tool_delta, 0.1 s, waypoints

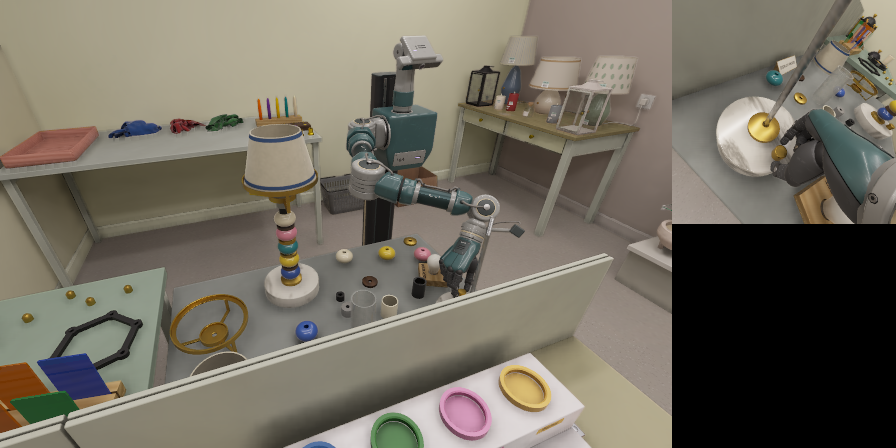R 323 605 650, 10 98 -15, -80 -1 -61, 18, tips 15 24 124, 15 69 126, 7 45 68, -10 40 62, -22 40 56. Base. Camera 659, -1 52 86, 100 1 0

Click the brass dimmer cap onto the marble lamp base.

R500501500501500500500t500500500i500501500m500500504r500500503l500500504 B500500500
